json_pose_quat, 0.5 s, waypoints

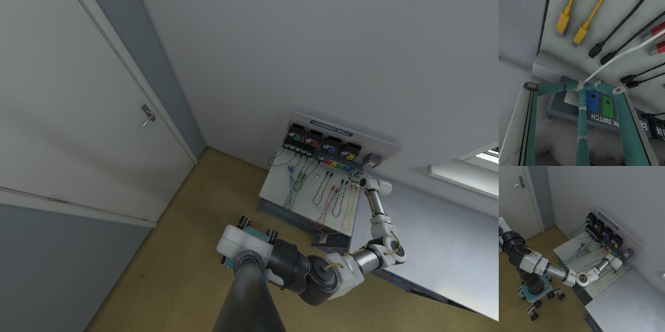R 747 -463 830, 56 19 -80, -11 98 16, 3, tips 0 -15 196, 3 4 199, -3 4 199. Base. Camera 32 15 1943, 38 18 -91, 41 -91 -1
{"arm": {"position": [0.747, -0.463, 0.830], "rotation": [0.300, -0.030, 0.949, 0.093], "gripper": 0.003, "thumb": [0.000, -0.015, 0.196], "index": [0.003, 0.004, 0.199], "middle": [-0.003, 0.004, 0.199]}, "base": [0.000, 0.000, 0.000]}

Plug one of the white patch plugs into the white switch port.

{"arm": {"position": [0.745, -0.462, 0.831], "rotation": [0.306, -0.032, 0.947, 0.093], "gripper": 0.084, "thumb": [0.000, 0.026, 0.176], "index": [-0.052, -0.029, 0.154], "middle": [0.052, -0.030, 0.153]}}
